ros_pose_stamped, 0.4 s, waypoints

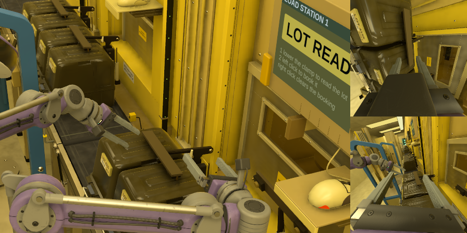R 338 -348 498, 74 67 -7, 62 -72 -31, 80. L 537 -61 363, 53 -53 -67, 47 -47 75, 40. Camera -697 -643 1260, 81 29 -51, 37 -93 5
right_pose: {position: {x: 0.3378, y: -0.3477, z: 0.4977}, orientation: {x: -0.715, y: -0.153, z: -0.589, w: 0.344}}
right_gripper: {position: 0.0800}
left_pose: {position: {x: 0.5375, y: -0.0613, z: 0.3635}, orientation: {x: 0.843, y: 0.349, z: 0.156, w: 0.377}}
left_gripper: {position: 0.0399}

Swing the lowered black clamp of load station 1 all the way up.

right_pose: {position: {x: 0.3379, y: -0.3477, z: 0.4977}, orientation: {x: -0.715, y: -0.153, z: -0.589, w: 0.344}}
left_pose: {position: {x: 0.5849, y: -0.0840, z: 0.3101}, orientation: {x: 0.843, y: 0.350, z: 0.155, w: 0.378}}
